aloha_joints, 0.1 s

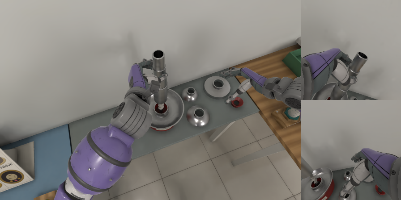R joints 126 50 -71 90 -101 58 -111, 670 -149 268, 14 63 -76, 98 -22 0, 96, tips 15 -12 123, 21 106 124, 4 106 125, -13 107 122. L joints 142 41 -81 90 63 -57 111, 703 95 393, 46 -71 -53, -84 -54 -1, 36, tips 16 -22 124, 24 -72 125, 6 -73 125, -10 -43 56. Torso joints 282. Base. Camera 377 139 825, 47 -1 -88, -16 -98 -8
[2.485, 0.720, -1.414, 1.564, 1.104, -0.988, 1.930, 0.37, 0.016, -0.022, 0.124, 0.024, -0.072, 0.125, 0.006, -0.073, 0.125, -0.010, -0.043, 0.056, 2.198, 0.872, -1.238, 1.575, -1.764, 1.018, -1.943, 1.00, 0.015, -0.012, 0.123, 0.021, 0.106, 0.124, 0.004, 0.106, 0.125, -0.013, 0.107, 0.122, 0.282, 0.000, 0.000, 0.000]

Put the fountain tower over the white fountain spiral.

[2.404, 0.757, -1.436, 1.640, 1.008, -0.940, 2.005, 0.21, 0.018, -0.043, 0.119, 0.023, -0.062, 0.123, 0.006, -0.063, 0.122, -0.010, -0.043, 0.056, 2.193, 0.873, -1.239, 1.577, -1.766, 1.014, -1.942, 1.00, 0.015, -0.012, 0.123, 0.021, 0.106, 0.124, 0.004, 0.106, 0.125, -0.013, 0.107, 0.122, 0.284, 0.000, 0.000, 0.000]
